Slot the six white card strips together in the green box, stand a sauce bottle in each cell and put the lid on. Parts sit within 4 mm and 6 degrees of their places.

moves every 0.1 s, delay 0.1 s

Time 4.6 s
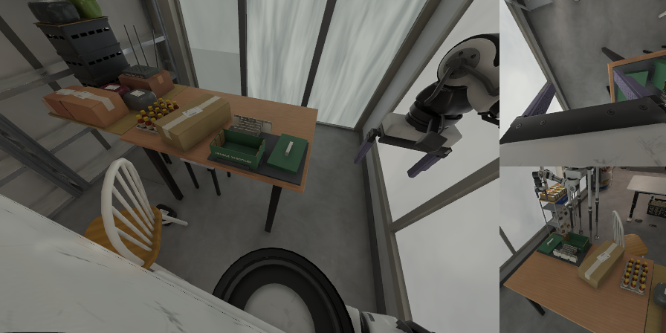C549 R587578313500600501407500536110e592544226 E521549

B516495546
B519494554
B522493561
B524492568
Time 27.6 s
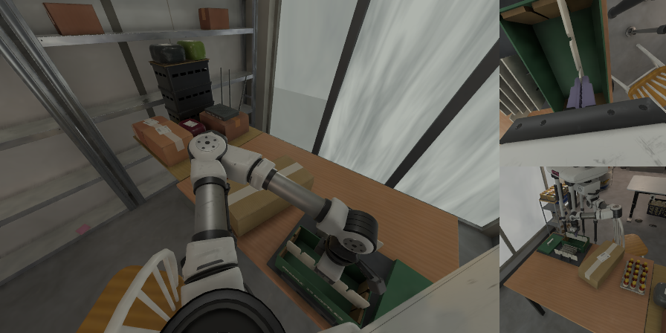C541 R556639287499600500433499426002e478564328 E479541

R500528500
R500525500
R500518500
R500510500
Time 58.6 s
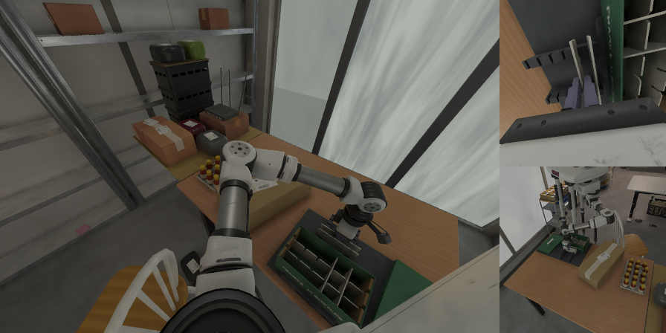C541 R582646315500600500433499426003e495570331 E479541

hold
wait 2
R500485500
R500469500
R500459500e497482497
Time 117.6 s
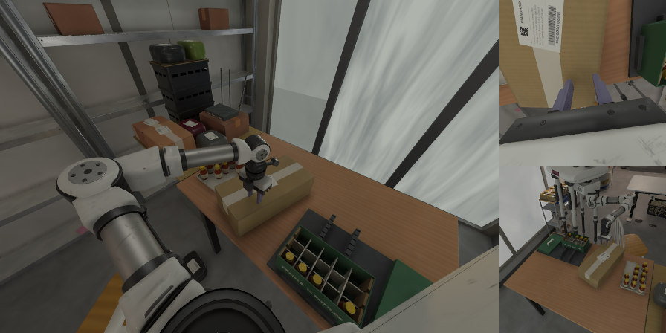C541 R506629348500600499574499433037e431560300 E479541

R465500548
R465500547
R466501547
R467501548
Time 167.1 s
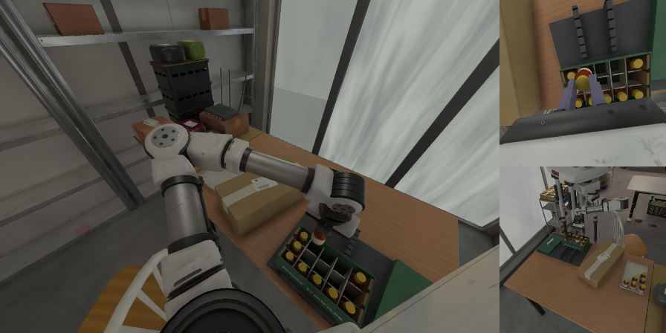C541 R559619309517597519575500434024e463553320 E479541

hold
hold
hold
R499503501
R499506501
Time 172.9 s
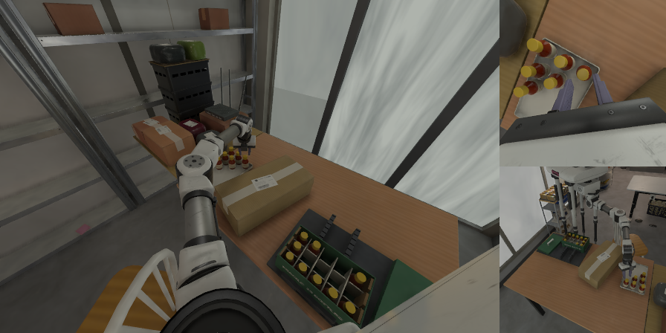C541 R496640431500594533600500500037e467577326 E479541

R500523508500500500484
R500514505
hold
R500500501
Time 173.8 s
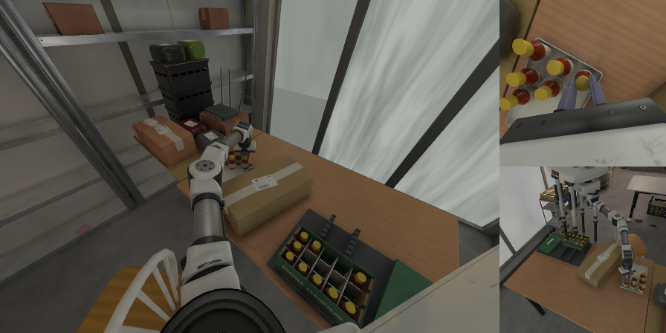C541 R496648434500594533600500500024e473583328 E479541

R503441495501503500500
R506444488500506500500
R512449477500507500500
R518457466500508500500
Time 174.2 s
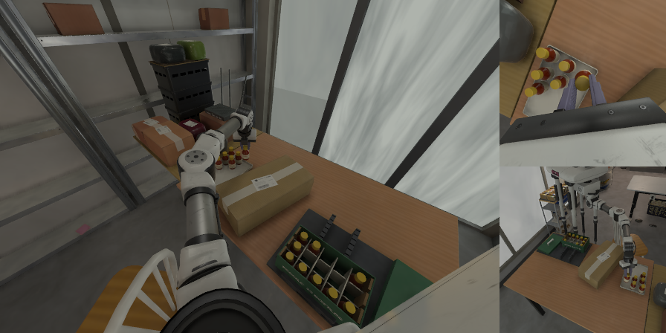C541 R497628432501594534600500496024e468572326 E479541

R523467457499508500500
R526476452499508500500
R528485449499508500500
R529490448499508500500
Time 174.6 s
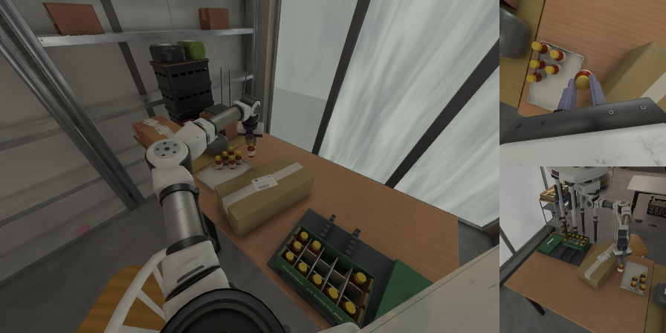C541 R506613415505594533599500485024e456561319 E479541

R529495447499508499500
R529498446499508499500
R529500446499507499500
R530500447499507500500e491495492
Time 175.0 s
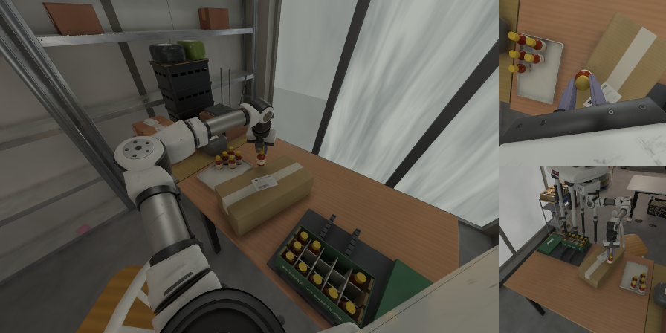C541 R518610394509594532597500474024e448556313 E479541

R530500447499508500500
R530501446499508500500
R530501446500508499500
R530501446500508499500
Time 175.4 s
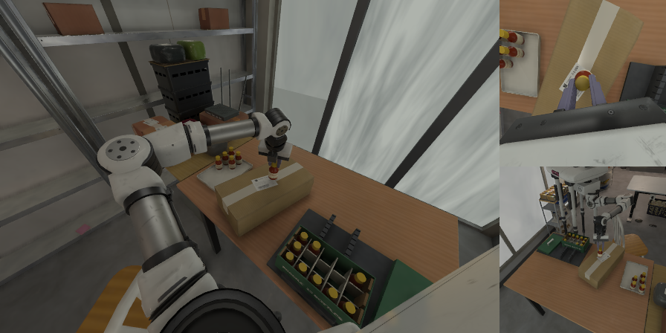C541 R530610372512594531593500464024e445553310 E479541

R529501447499508500500
R529501447499508500500
R529501447499508500500
R530501447500508499500
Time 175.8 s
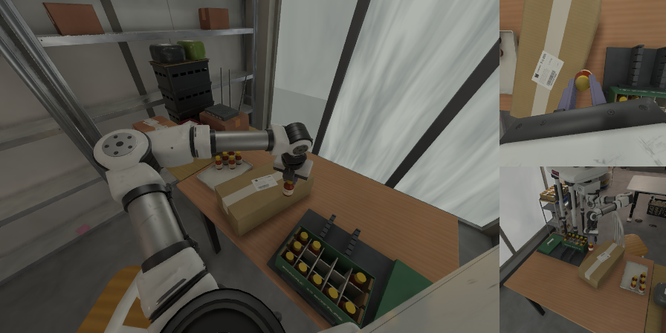C541 R542611350515594529589500454024e446550310 E479541

R529502447499507500500e518505514
R529504447499508500500e522513519
R529505447499508500500e527510520
R529506448500508499500e533498516
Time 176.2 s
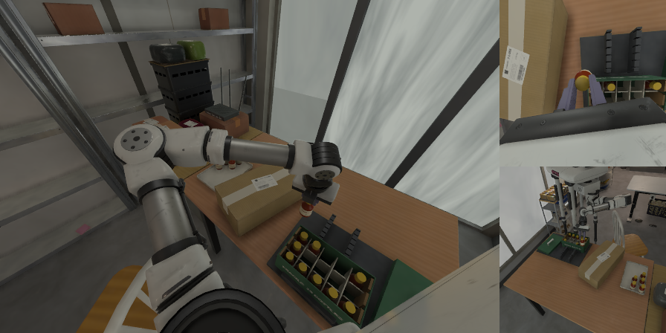C541 R554611328518595527583500444024e453550315 E479541

R528509448500507500500e538494516
R526513451500507500500
R520516464499506500500
R512517478499505499500
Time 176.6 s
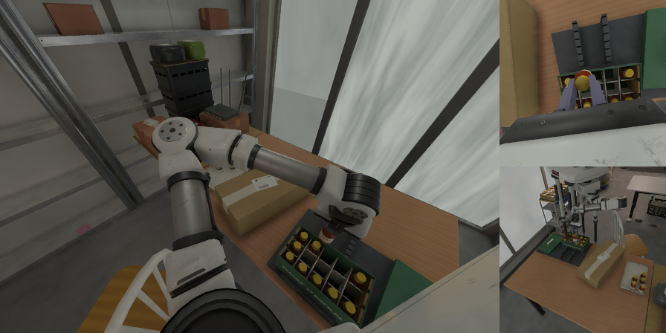C541 R566615306521595525577500436024e469549321 E479541

R505511490
R502504496
hold
hold
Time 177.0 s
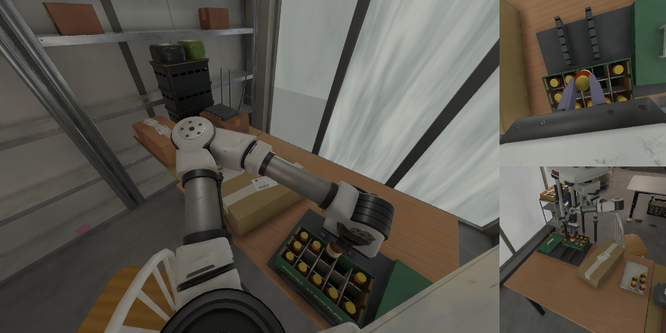C541 R569620300523595523574499433024e475550324 E479541

hold
R499503501
R499508501
R499512500
R500514500
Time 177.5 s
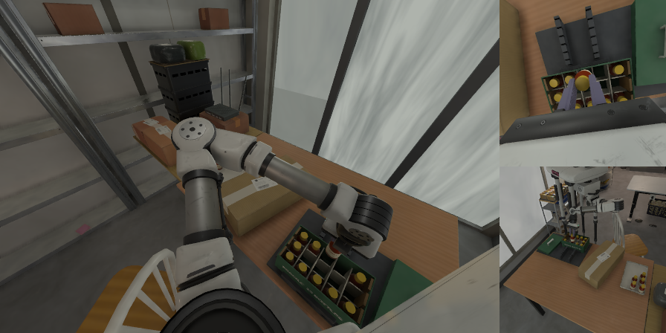C541 R569622300523595523574499433024e475551324 E479541

R500520500
R500527500
R500531500
R500531500
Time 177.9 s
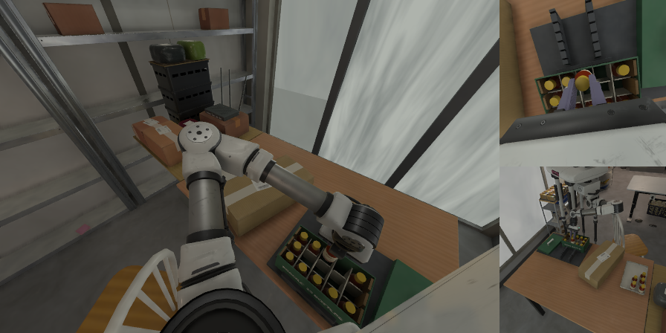C541 R569630300523595523574499433024e476555325 E479541

R500530499
R500528499
R500520500
R499510500
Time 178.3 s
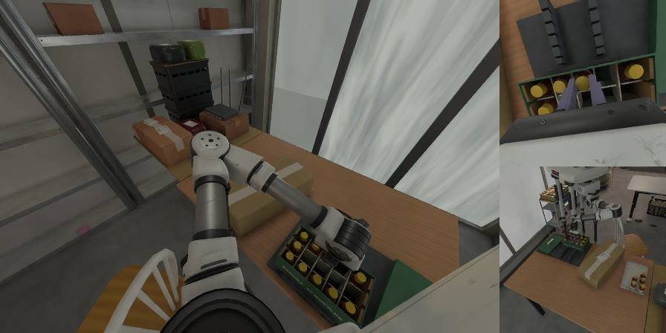C541 R569643300523595524574499433024e479562328 E479541

R499503500
hold
hold
R500501500500500501510
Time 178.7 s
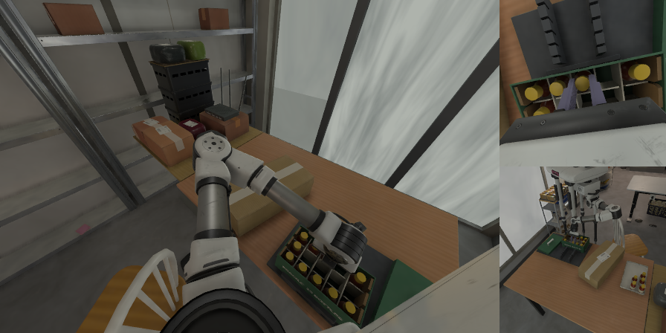C541 R569645300523594524574499433024e480564328 E479541

hold
hold
hold
R498492498
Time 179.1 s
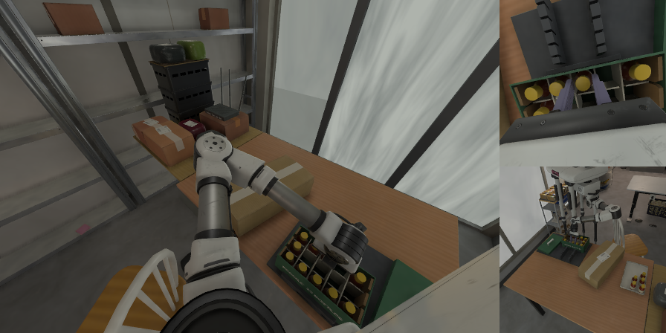C541 R569646300522595524574500433034e480564328 E479541

R495479495
R488469503500498500500
R481468520500495500503
R474474536500492500500
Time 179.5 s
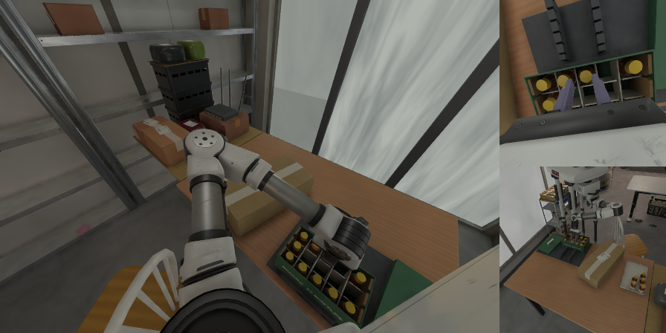C541 R565637301522595524575500434034e477559327 E479541

R470482544500491500500
R468489547500491500500
R467493549500491500500
R467496549500491500500
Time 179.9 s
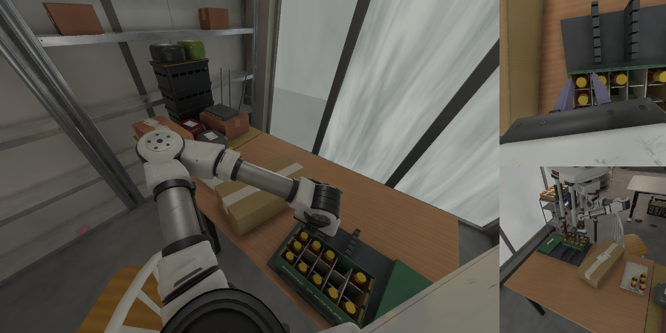C541 R553629319519595527583499444034e457555318 E479541

R467497549500492500500
R467498549500492500500
R466498549500491501500
R466499548501491501500
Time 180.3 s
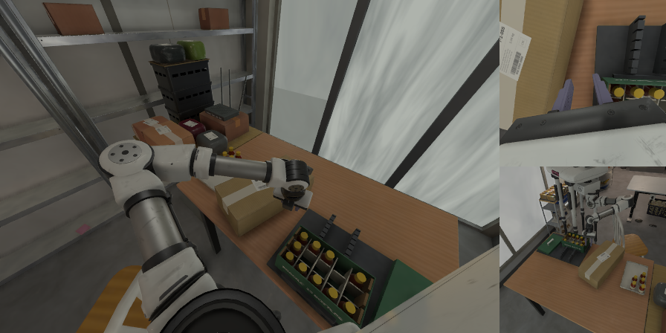C541 R539628340516595528589499454037e443556310 E479541

R467499548501491500500
R467500549500491500500
R467500549500491500500
R467500549501491500500
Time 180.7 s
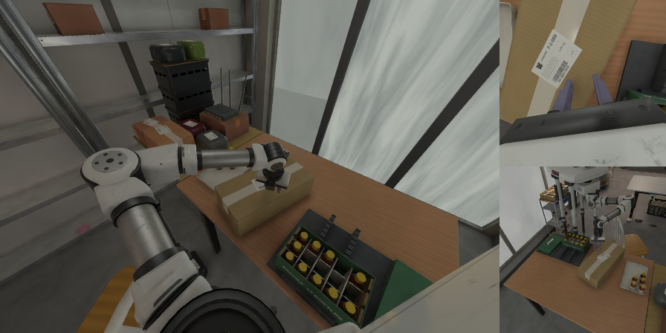C541 R525628360511595530594499466037e438558306 E479541

R467500549501491500500
R466500548500491501500
R467500548500491501500
R467500548501491500500
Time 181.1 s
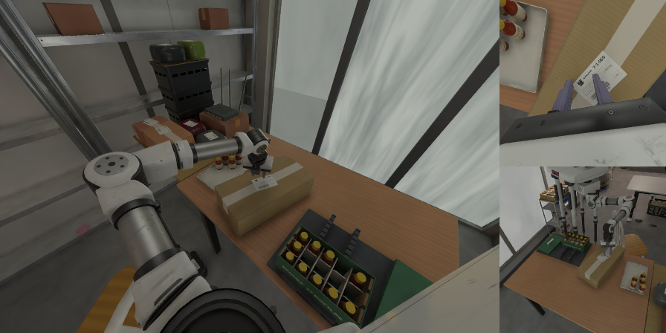C541 R511628380507595531598500478037e437561306 E479541

R467500549501492500500
R467500549501492500500
R467501549501491500500
R467503549501491500500
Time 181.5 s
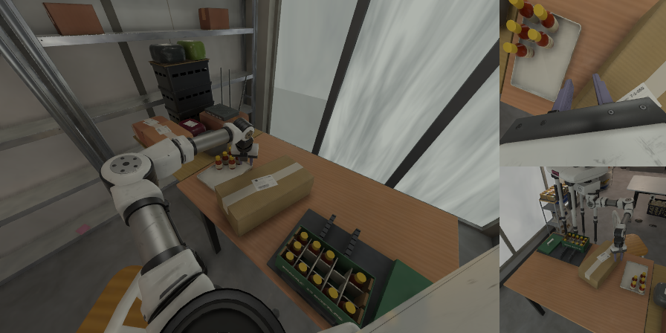C541 R497628400504595532600499490037e440564309 E479541

R467505549500491501500
R468509548500491501500
R470513546501491500500
R475517538501493500500
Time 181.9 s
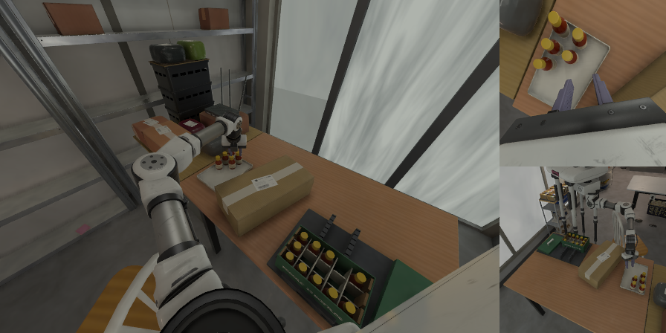C541 R483631420499595532600500503037e449569317 E479541

R483520525501495501500
R492517513501496501500
R498509505
hold
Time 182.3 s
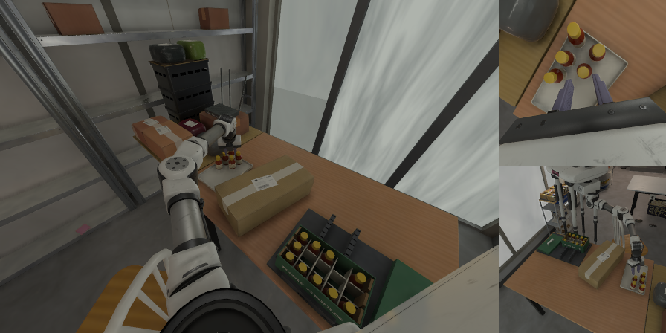C541 R477638429497595532599500511037e458575322 E479541

hold
hold
hold
R500510504
R500519508
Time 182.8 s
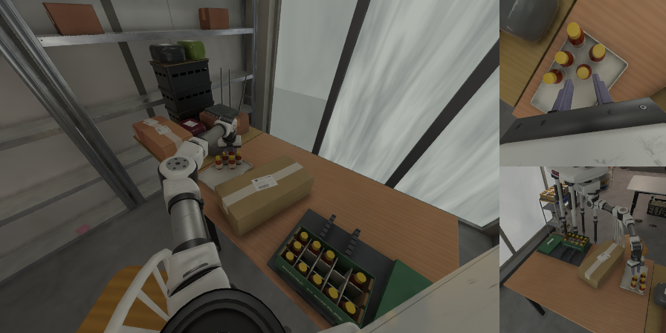C541 R477638429496594533599500511037e458576322 E479541

R500525509
R500522508500500500484
R499514504
R500506502
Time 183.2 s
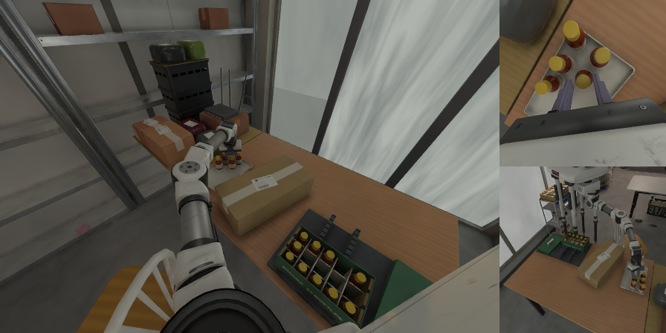C541 R477647432496595532599500511037e463581325 E479541

hold
hold
hold
hold
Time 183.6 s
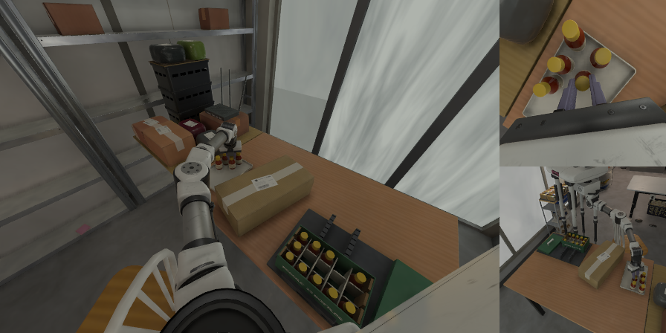C541 R477648433496595532599500511024e464582325 E479541

hold
R500500500500500500496
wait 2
R500478500
R500456499500501500500
R503442495500503500500
R508444489500506500500
